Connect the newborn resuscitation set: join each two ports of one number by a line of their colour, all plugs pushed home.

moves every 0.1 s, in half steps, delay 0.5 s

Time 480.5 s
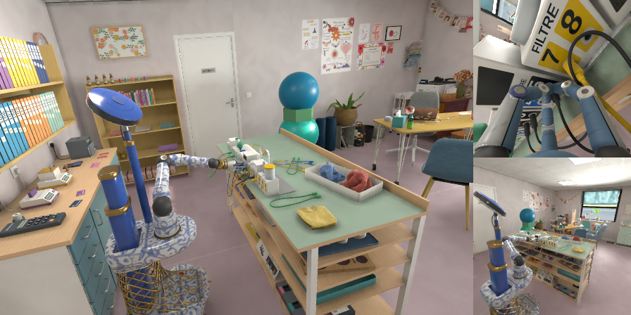C521 R499687672587540530461592489000t500497642i504507643m490495642e366646639

Rt500506497i488494493m516501493
Rt500505498i490495494m515502495
Rt500502499i492496496m512504496
Rt500501500i494497498m510505498
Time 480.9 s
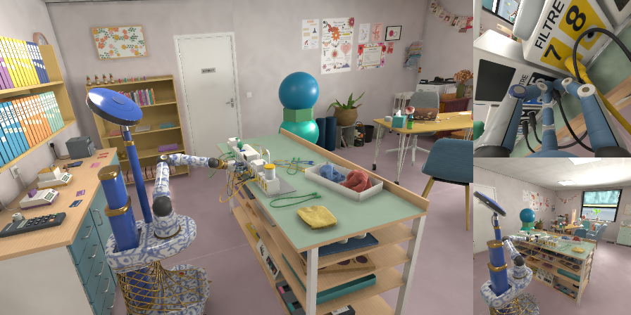C521 R499688673587540530462592488003t500494644i509505645m488496645e366645639

Rt500500501i496498498m508506498
Rt500499500i497499498m506504499
R498504500t500494501i502502499m501507500
R496504501t500487501i507505500m495510501
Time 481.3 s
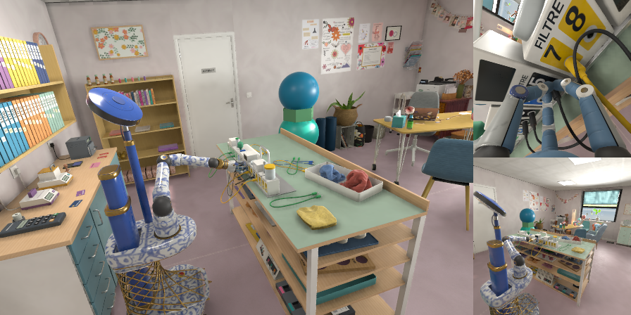C521 R499688673587540530462592488002t500494644i508504645m489496645e366645639

Rt500485502i509507501m492512501
R498502498t500488501i509507501m492512501
R495498495t500490502i508506501m495509501
R491496493t500491502i507506501m499504500
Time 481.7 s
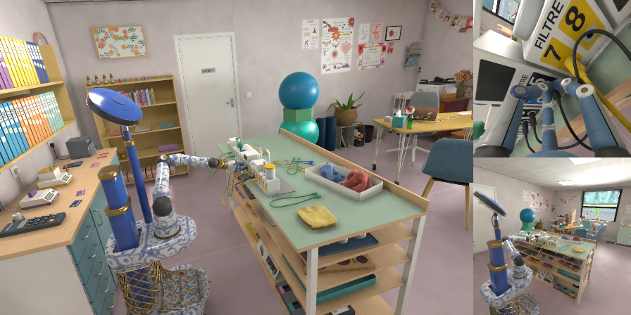C521 R499688673587540530462592488003t500493645i509504646m488496645e366645639

R482492491t500494502
R469486487t500499501
R455482483t500503500i505503502
R450478482
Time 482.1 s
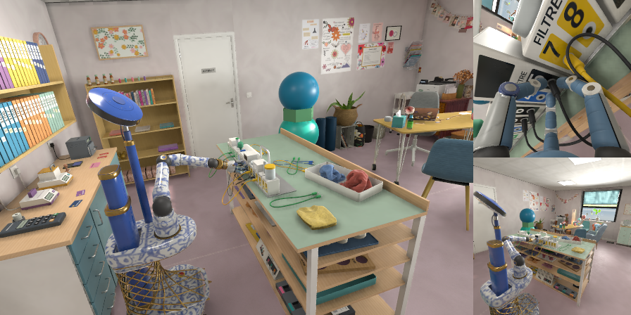C521 R498688674587540530462592488023t500481645i516509646m481509646e365645639

R452478482i499499500
R463484486i497497499
R481492495i496497499
Rt500501500
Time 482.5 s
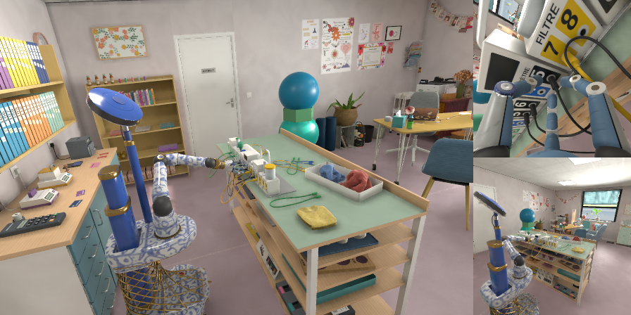C521 R493686671587540530462592488032t500475647i521513646m480511646e361643637

hold
hold
hold
R500498500
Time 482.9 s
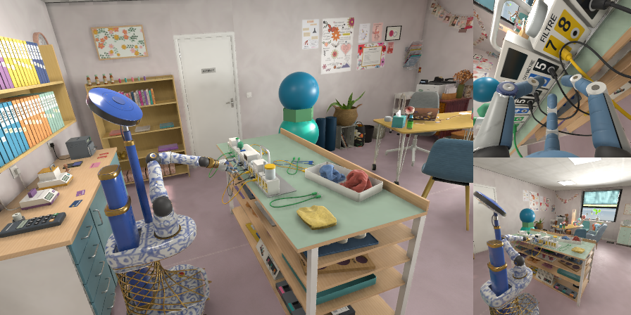C521 R484682668587540530462592487031t500477647i521512647m480511646e352637631

R500492500e499494504
R500482500e499486504
R502472500e498476502
R500464500e502464498
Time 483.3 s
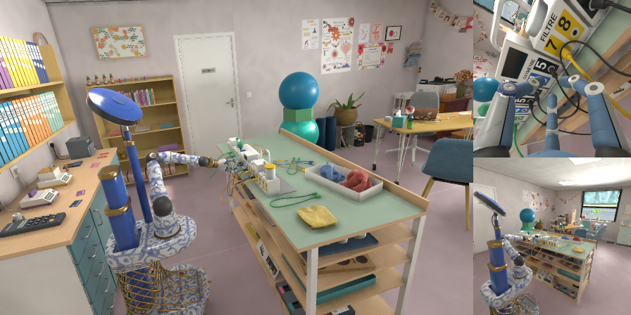C521 R484682668587540530462592487028t500478647i519511646m480511646e352637630

R500454498e503450493
R500448498e504442489
R500452500e503452495
R500460502e500462502
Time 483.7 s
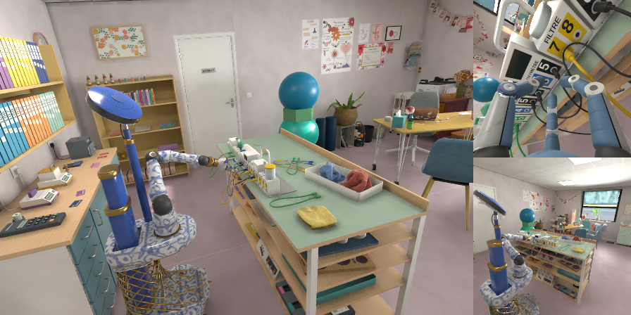C521 R484680669587540530462592487028t500478647i519511646m480511646e352635630

R500462500e500462502
R500460498e500460500
R500458500e500458498
R500460502e500462500
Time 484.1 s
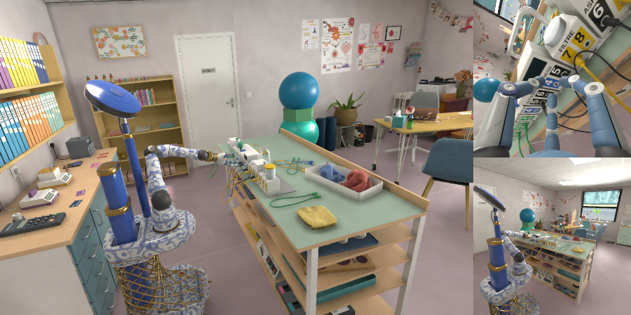C521 R484669668587540530462592487028t500478647i519511646m480511646e352624629

R500462500e500464502
R500460498e500460500
R500460498e500460502
R500458500e498460502
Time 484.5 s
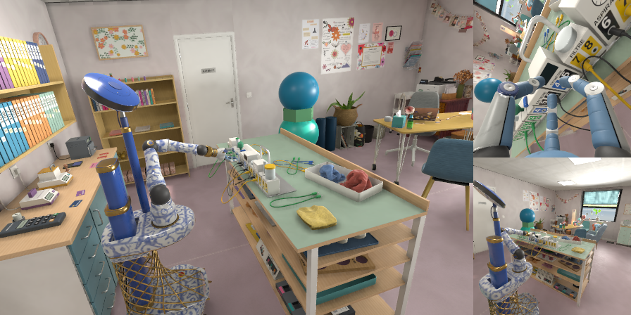C521 R484660668587540530462592487028t500478647i519511646m480511646e352615628

R500458500e500460502
R500458500e500458500
R500458500e500458500
R500458500e500460502
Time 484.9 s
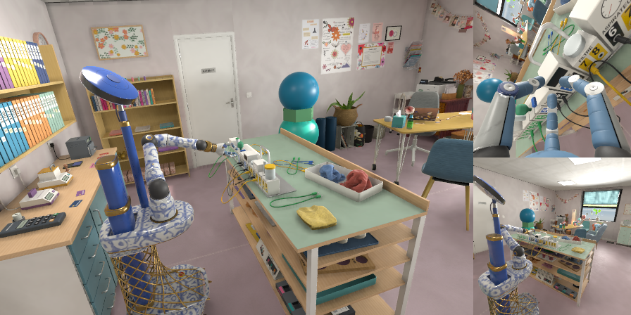C521 R484651668587540530462592487028t500478647i519511646m480511646e352606628

R500458500e500460500
R500460500e500462500
R500460500e500462500
R500460500e500460500
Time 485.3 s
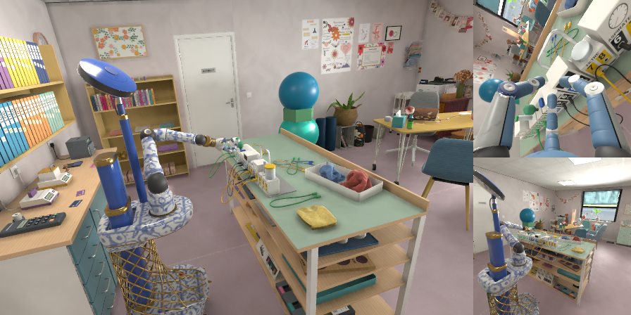C521 R484642668587540530462592487028t500478647i519511646m480511646e352597628

R500460500e500460502
R502462500e499466506
R500468500e496474511
R500476500e496482511
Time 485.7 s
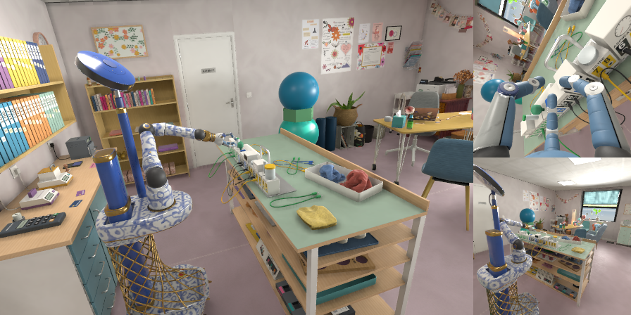C521 R484634669587540530462592487028t500478647i519511646m480511646e352588628

R500486498e497490507
hold
hold
R519500481500504502500
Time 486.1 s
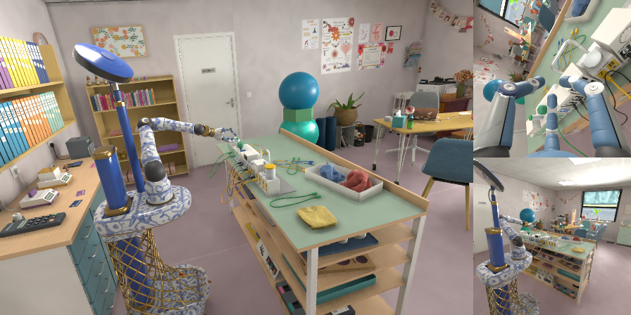C521 R484624669587540530462592487028t500478647i519511646m480511646e352580629

R542504461499508504500
R565510439499512506500
R578512422499516508500
R583514413499520508500
